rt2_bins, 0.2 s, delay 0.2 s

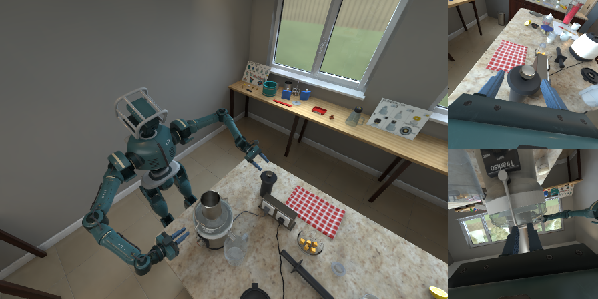R 568 -187 269, 0 97 -25, -100 0 0, 18. L 600 418 263, 89 5 -46, 6 -100 0, 76. Base. Camera 973 -314 1161, -51 51 -69, 73 68 -3

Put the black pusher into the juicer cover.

0 128 107 149 146 128 129 78 128 128 128 128 128 128 79 128 128 128
